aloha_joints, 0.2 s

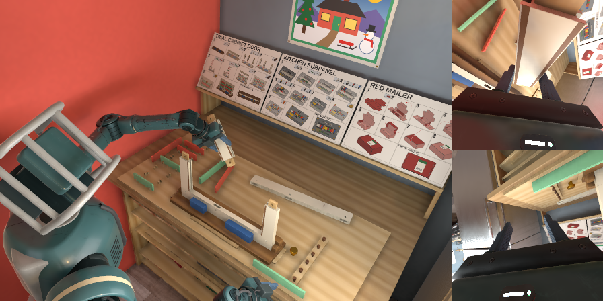R joints 55 64 -76 121 11 -58 78, 533 -260 165, 85 0 -53, 0 100 0, 66. L joints 84 56 -72 95 61 -71 104, 620 313 306, 66 3 -75, 68 -44 59, 49. Torso joints 432. Base. Camera 101 -708 1154, 37 70 -61, 89 -45 3
[1.473, 0.969, -1.264, 1.652, 1.062, -1.247, 1.818, 0.45, 0.960, 1.114, -1.333, 2.113, 0.187, -1.008, 1.366, 0.60, 0.432, 0.000, 0.000, 0.000]

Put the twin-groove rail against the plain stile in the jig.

[1.460, 0.941, -1.312, 1.752, 0.930, -1.281, 1.837, 0.36, 0.960, 1.115, -1.333, 2.113, 0.187, -1.008, 1.366, 0.60, 0.432, 0.000, 0.000, 0.000]
